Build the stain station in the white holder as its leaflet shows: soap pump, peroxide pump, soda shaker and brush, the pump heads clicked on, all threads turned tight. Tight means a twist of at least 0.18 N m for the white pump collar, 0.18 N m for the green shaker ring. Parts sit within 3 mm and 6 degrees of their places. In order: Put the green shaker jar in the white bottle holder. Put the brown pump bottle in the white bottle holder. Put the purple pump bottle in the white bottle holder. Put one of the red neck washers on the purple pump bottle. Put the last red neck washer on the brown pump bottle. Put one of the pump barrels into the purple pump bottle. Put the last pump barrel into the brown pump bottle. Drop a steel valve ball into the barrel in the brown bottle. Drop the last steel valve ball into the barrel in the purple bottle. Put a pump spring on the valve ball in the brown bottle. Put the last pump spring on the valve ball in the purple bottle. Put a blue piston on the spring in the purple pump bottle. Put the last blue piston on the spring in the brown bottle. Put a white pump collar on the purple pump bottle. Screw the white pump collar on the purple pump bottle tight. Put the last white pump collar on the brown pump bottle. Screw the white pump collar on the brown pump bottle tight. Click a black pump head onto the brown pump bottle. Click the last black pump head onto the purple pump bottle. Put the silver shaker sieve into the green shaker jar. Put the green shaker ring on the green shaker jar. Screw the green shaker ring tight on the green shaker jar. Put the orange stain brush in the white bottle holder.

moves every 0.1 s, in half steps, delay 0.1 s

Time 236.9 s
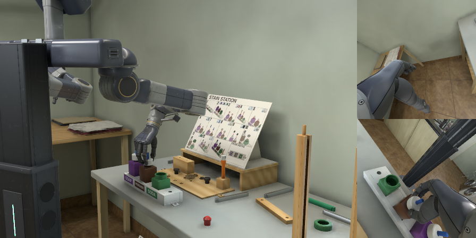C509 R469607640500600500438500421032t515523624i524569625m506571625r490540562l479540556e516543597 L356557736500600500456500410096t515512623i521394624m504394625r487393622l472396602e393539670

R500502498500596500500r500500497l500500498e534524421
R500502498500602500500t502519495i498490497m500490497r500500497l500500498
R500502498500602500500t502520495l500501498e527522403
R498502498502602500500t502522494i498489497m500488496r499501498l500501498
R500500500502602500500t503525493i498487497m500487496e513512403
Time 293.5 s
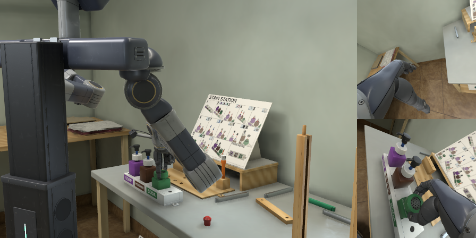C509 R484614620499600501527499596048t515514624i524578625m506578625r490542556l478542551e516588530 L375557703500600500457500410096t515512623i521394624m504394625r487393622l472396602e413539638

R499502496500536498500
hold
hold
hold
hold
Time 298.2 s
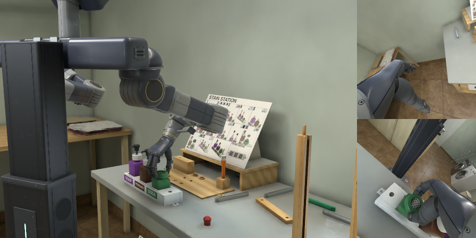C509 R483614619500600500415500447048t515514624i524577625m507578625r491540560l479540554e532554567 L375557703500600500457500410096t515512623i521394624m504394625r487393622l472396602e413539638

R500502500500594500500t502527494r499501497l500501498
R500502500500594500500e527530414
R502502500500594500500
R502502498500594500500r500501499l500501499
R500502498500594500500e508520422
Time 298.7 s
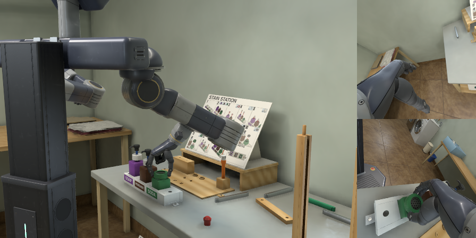C509 R483614620500600500403500524048t515515624i524577625m507578625r490541557l478541552e538561548 L375557703500600500457500410096t515512623i521394624m504394625r487393622l472396602e413539638

R500502500500592500500
R500502500500590500500r500502499
R500502498500590498500
R500502498500592498500
R502502500500586500500
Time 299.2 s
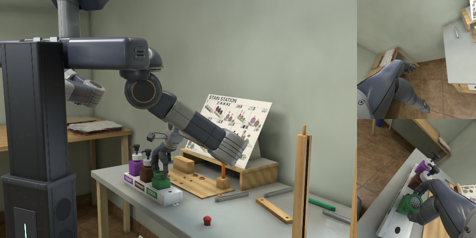C509 R483615620500600500455500589048t515515624i524577625m507578625r490543556l478542551e537568531 L375557703500600500457500410096t515512623i521394624m504394625r487393622l472396602e413539638

R502500500500576500500
R502500498500570498500
R502502498500566498500
R502500498500566500500
R504500497500566500500
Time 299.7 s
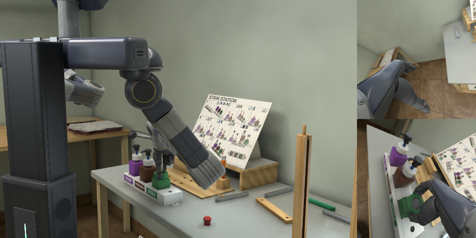C509 R483615620499600501527500596047t509515624i525576625m508579626r490543556l478542551e518586530 L375557703500600500457500410096t515512623i521394624m504394625r487393622l472396602e413539638

R504500497500546498500t510527495m498485496l500500499
R506500497500520498500t515527495
hold
Rt519527495i496489498m498484496
Rt516523496i497490498m499486496
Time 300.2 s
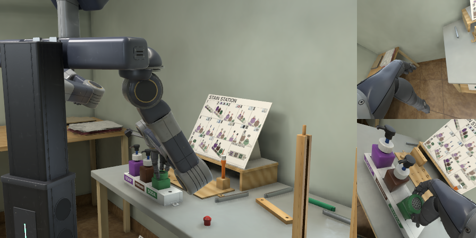C509 R483615620500600501544499590047t506515624i527575625m507579626r490543556l478542551e512589533 L375557703500600500457500410096t515512623i521394624m504394625r487393622l472396602e413539638

Rt507510500i498496500m500494499
Rt499500500i500501500m500501500
Rt499498500i500502500m500502500
Rt499498500i500503500m500504500
Rt500497500i500503500m500504500
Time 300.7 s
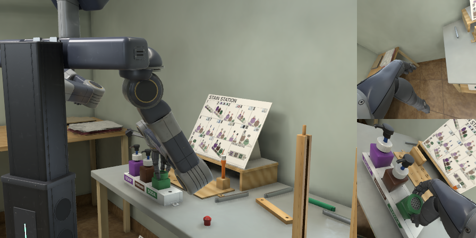C509 R484615620500600501546499589052t506513624i527578626m507581626r490543556l478542551e512589533 L375557703500600500457500410096t515512623i521394624m504394625r487393622l472396602e413539638

R500498498t504491500i499511500m500510500r500498504l501498502
R500484498500498500500t506493501i498510500m499506500l501498505
R504464499t507495501i497506500r500498507
R527454506t505499500r500500504
R559454516r500500504l500501503e537474517
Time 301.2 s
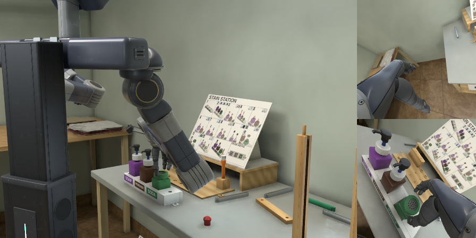C509 R485610620500600501545500589068t512505625i525588626m506589626r490541561l479539555e513589535 L375557703500600500457500410096t515512623i521394624m504394625r487393622l472396602e413539638

R582462521t502501500l500500503e544470510
R592470524r500500502
R594474526500498500500r500500502
R592476526m500499500r500499501l500500501
R592478526r500499501
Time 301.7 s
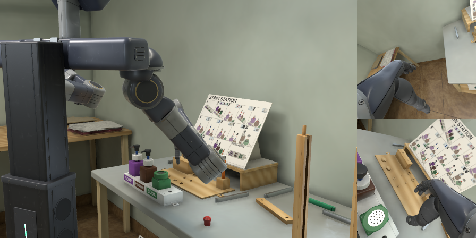C509 R508601627500600500544500590067t514506625i524588626m506589626r490541565l478540558e523582537 L375557703500600500457500410096t515512623i521394624m504394625r487393622l472396602e413539638

R592478526e535466505
R594478526e535462507
R594478526l501499501
R592482526
R588488524
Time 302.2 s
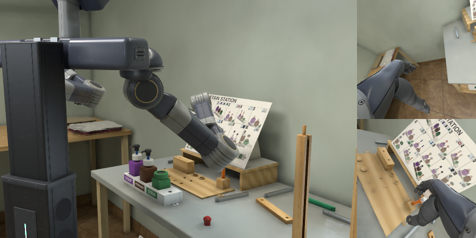C509 R533595635500600500544500590067t515506625i524588626m506588626r490540566l479539559e532573538 L375557703500600500457500410096t515512623i521394624m504394625r487393622l472396602e413539638

R569500519
R544512512
R521512505
hold
hold
